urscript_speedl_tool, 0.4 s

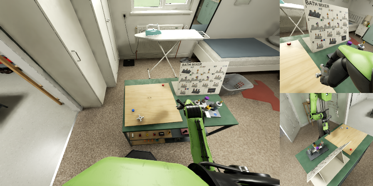R 298 614 338, -22 94 27, 78 0 63, 12, tips 15 28 124, 16 65 126, 7 44 63, -10 42 56. Base. Camera 734, 0 80 60, 100 0 0

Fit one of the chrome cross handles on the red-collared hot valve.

speedl(in_tool([-0.044, 0.205, -0.084, -0.24, 0.00, 0.64]), a=5)
rq_move(255)
set_thumb([0.004, 0.001, 0.000])
set_index([0.000, 0.000, 0.000])
set_middle([0.000, 0.002, -0.002])
set_ring([0.000, 0.004, -0.001])
set_base([0.000, 0.000, 0.000])
